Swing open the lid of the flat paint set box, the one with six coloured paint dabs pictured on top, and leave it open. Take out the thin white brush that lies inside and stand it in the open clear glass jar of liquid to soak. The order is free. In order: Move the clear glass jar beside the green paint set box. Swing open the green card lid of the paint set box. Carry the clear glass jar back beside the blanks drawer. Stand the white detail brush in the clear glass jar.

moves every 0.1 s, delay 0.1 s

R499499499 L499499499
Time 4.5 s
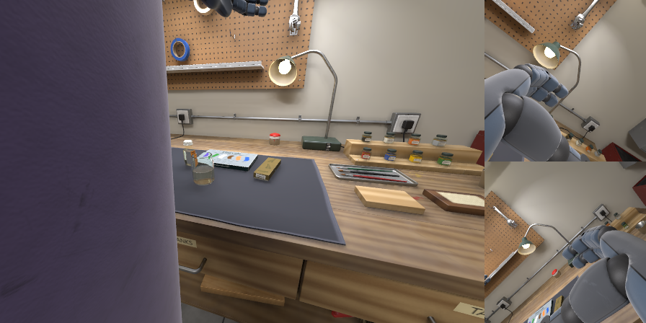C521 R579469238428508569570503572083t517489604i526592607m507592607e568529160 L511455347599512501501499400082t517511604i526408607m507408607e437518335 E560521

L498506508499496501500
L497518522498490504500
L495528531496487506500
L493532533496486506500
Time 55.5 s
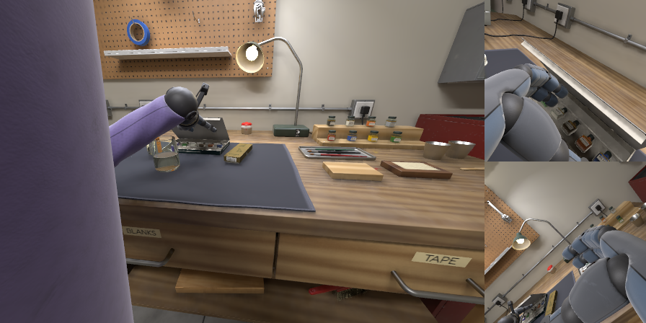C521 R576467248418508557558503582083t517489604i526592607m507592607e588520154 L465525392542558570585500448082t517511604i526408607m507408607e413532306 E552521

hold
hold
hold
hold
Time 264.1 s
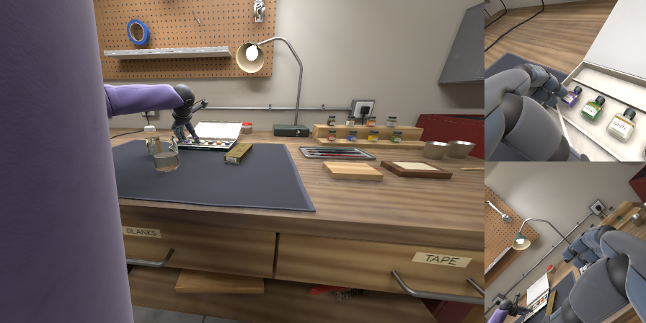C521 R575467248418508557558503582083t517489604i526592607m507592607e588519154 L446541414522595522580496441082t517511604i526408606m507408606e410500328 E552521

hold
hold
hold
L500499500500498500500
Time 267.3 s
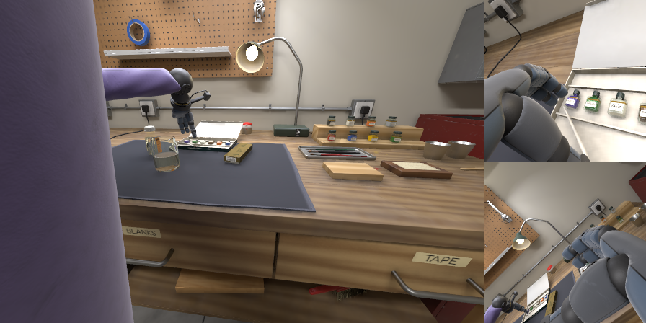C521 R575467248418508557558503582083t517489604i526592607m507592607e588519154 L449532409511599508560500420082t517511604i526408606m507408606e407493328 E552521

L499499499
L499499499500501500500t500495501i500507500m500507500
L498499499500506501500t500488501i500513500m500513500
L498499499500512501500t500489501i500513500m500513500
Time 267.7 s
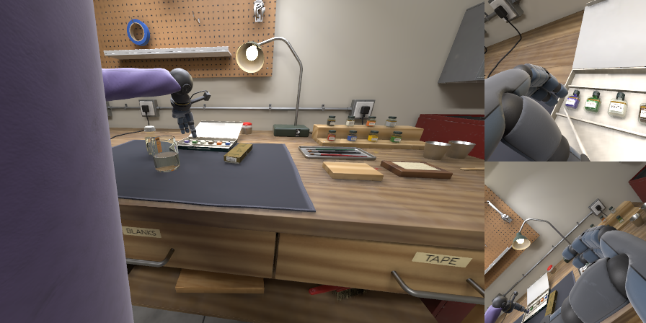C521 R575467248418508557558503582083t517489604i526592607m507592607e588520154 L449533409511599508558500419080t517508605i526412606m507412606e406492328 E552521

L497498498501515501500t500487500i500512500m500512500
L497498498501515501500t500488500i500512500m500512500
L498498499500515501500t500488500i500512500m500512500
L498499499500515501500t500488500i500512500m500512500
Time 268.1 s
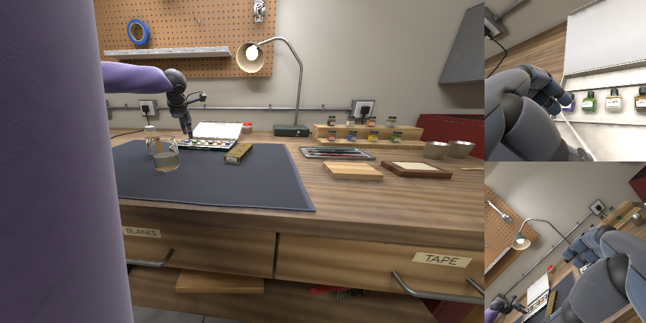C521 R575467248418508557558503582083t517489604i526592607m507592607e588519154 L448533409511599506540501408048t517492606i526428606m507428606e401484326 E552521

L498499498500515501500t500489500i500512500m500512500
L498498498500515501500t500490500i500511500m500511500
L498498498500515501500t500491500i500505500m500505500
L497498498500515500500t500497500i500503500m500503500
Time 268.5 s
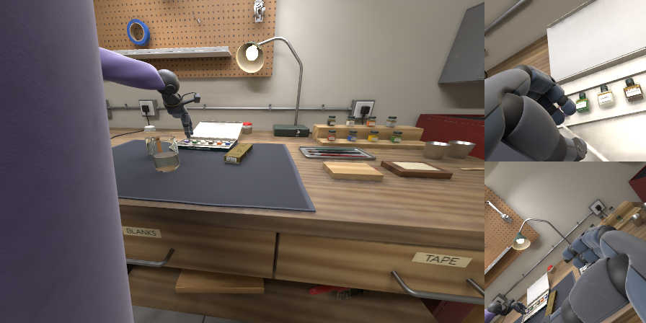C521 R576467248418508557558503582083t517489604i526592607m507592607e588519154 L447534409510599503518501402021t517480606i526442607m507442607e401470326 E552521

L497499498500515500500t500497500
L497499498501515501500t500496499i500504499m500503500
L497499498501515501500t500498500i500501500m500501500
L497498499500516501500t500494498i500505498m500502499
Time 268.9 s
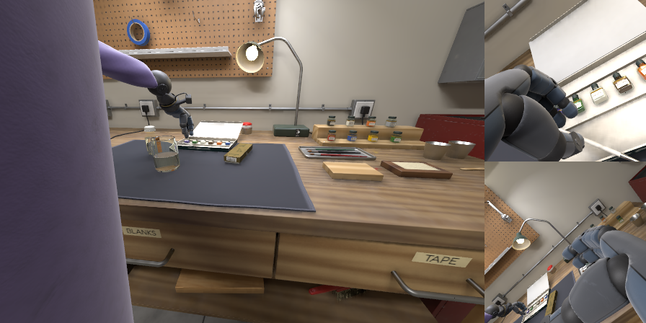C521 R576467249418508557558503582083t517489604i526592607m507592607e588520154 L446534409510600501495502400014t517475605i526445606m507445606e400465325 E552521

L497499499500515501500t500501500i500499500m500499500
L497499498501515501500
L497499498500515502500
L498499498500515502500
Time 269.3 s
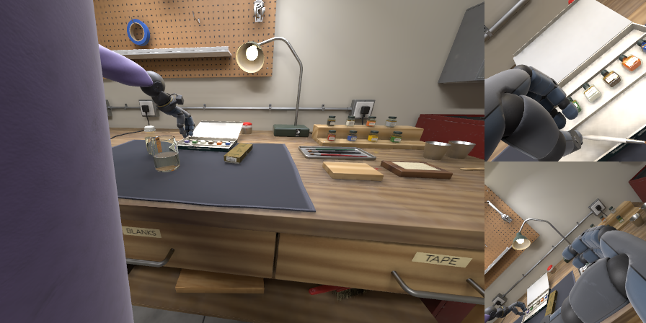C521 R576467248418508557558503582083t517489604i526592607m507592607e588519154 L445534409509600500472502404014t517475605i526445606m507445606e399467325 E552521

L498501498500516501500
L497502498500516501500
L498503498500515500500
L499503498500515500500
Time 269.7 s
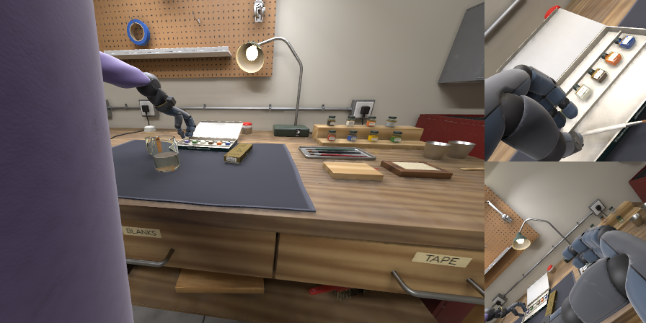C521 R575467248418508557558503582083t517489604i526592607m507592607e588519154 L444535409507600498451501413015t517475605i526445606m507445606e399473325 E552521

L499503498500515500500
L499504498500515500500
L499504498500515500500
L499503498500514500500
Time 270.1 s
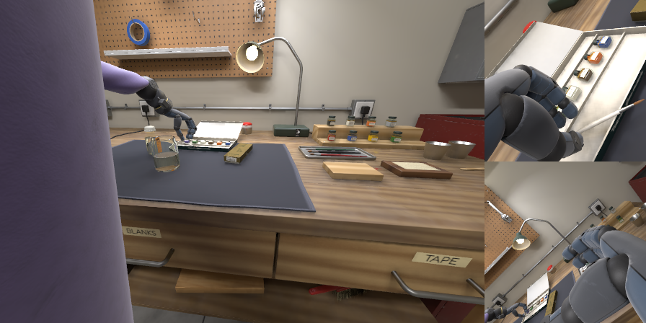C521 R576467248418508557558503582083t517489604i526592607m507592607e588519154 L444537409507600496433502426015t517475605i526445606m507445606e402482327 E552521

L499501497500509500500
hold
L500498498
hold
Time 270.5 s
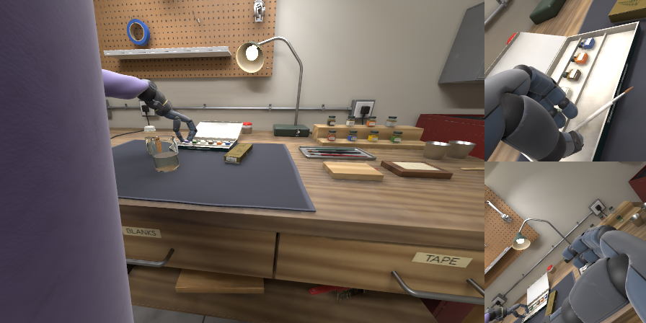C521 R575467248418508557558503582083t517489604i526592607m507592607e588519154 L444538409507600495425502434015t517475605i526444606m507444606e404486327 E552521

hold
L501501498
L502503498
L502505498
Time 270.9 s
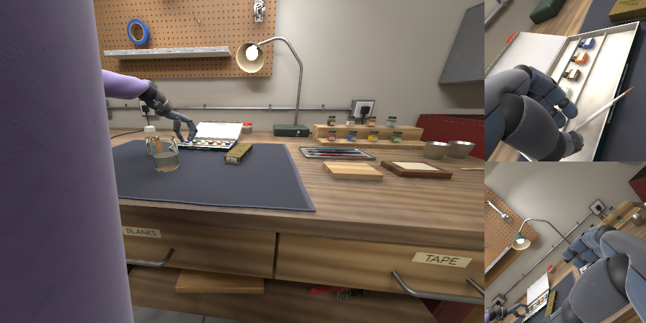C521 R575467248418508557558503582083t517489604i526592607m507592607e588519154 L445539409507600495425502434015t517475605i526444606m507444606e404486328 E552521

L500505499
L499505498
L499504498
L500503498
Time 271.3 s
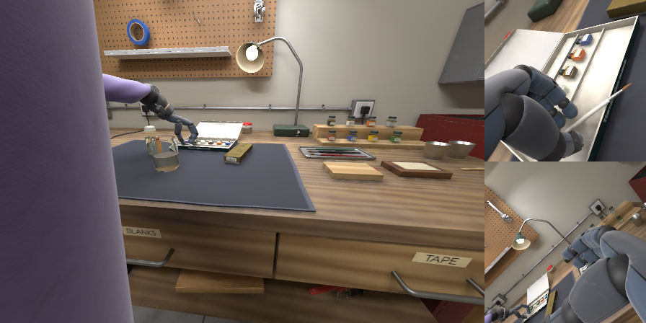C521 R576467249418508557558503582083t517489604i526592607m507592607e588519154 L445542409507600495425502434015t517475605i526444606m507444606e405488328 E552521

L500501498
hold
hold
hold
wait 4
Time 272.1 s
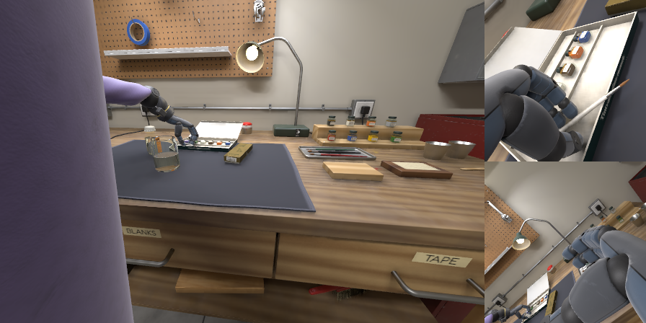C521 R576467248418508557558503582083t517489604i526592607m507592607e588519154 L445543409507600495425502434015t517475605i526444606m507444606e405489328 E552521

L500497499t500496500i500504500m500504500
L501497499
L502498499t500496500i500504500m500504500
Lt500496500i500504500m500504500
Li500504500m500504500
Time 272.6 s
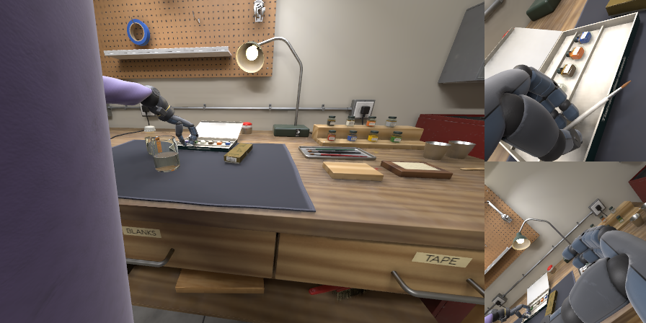C521 R576467248418508557558503582083t517489604i526592607m507592607e588519154 L446543410507600495425502434007t517471605i526449606m507449606e406489328 E552521

Lt500497500i500504500m500504500
Lt500501500i500505500
Lt500498499i500501499m500500499
Lt501491498i500504498m500501499
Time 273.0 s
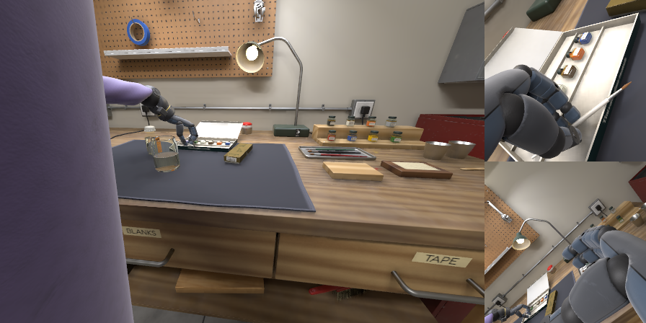C521 R576467248418508557558503582083t517489604i526592607m507592607e588519154 L446543410507600495425502434003t517471606i526452607m507452607e406489328 E552521

Lt501485495i500507496m500503498
Lt501486495i500509496m500504498
Lt501487495i500510495m500505498
hold
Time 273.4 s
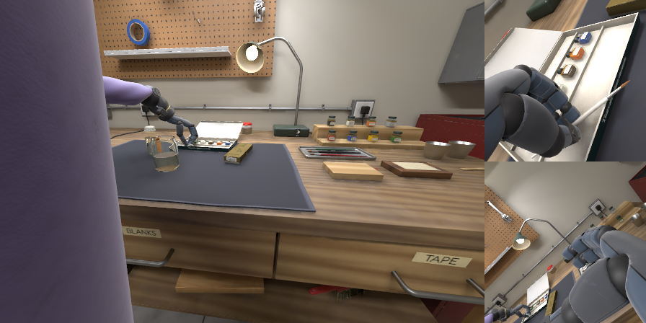C521 R576467248418508557558503582083t517489604i526592607m507592607e588519154 L446543410507600495425502434000t517467605i526452606m507452606e406489328 E552521

L500497498m500506498
L500495498
L500492498
L500491498
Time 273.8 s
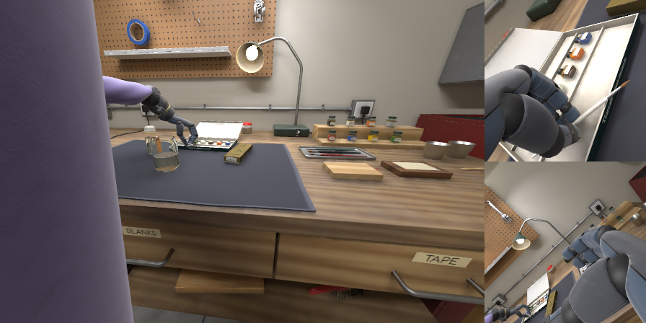C521 R576467248418508557558503582083t517489604i526592607m507592607e588519154 L446542410507600495425502434000t517467605i526452606m507452606e405489328 E552521

L499490498
L499488499
L500487498
L500488498
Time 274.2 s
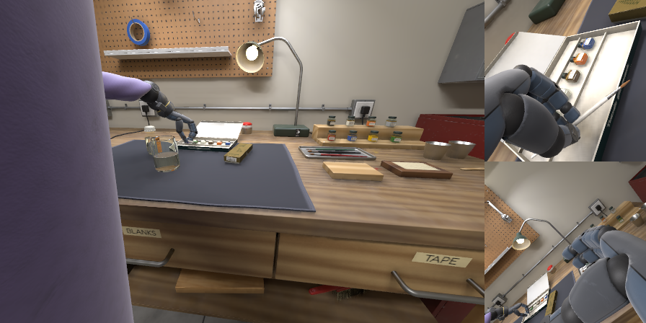C521 R575467248418508557558503582083t517489604i526592607m507592607e588519154 L446538410507600495425502434000t517467605i526452606m507452606e405487328 E552521

L499492498
hold
hold
L500498498
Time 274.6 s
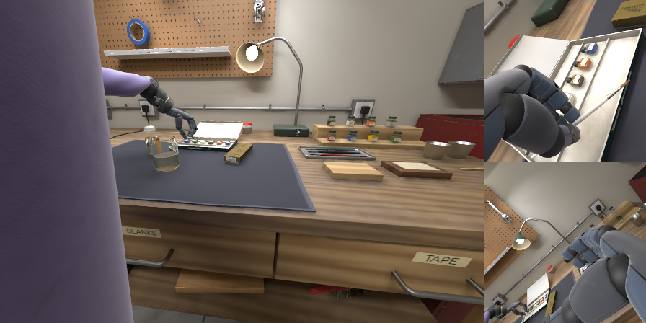C521 R576467249418508557558503582083t517489604i526592607m507592607e588519154 L446536410507600495425502434000t517467605i526452606m507452606e405486328 E552521

L500495497501501500500
L499482492506503502500
Re500500500 L499470486511506503500e479447489
L500468482512507504500e484440487
L499472482513506504500
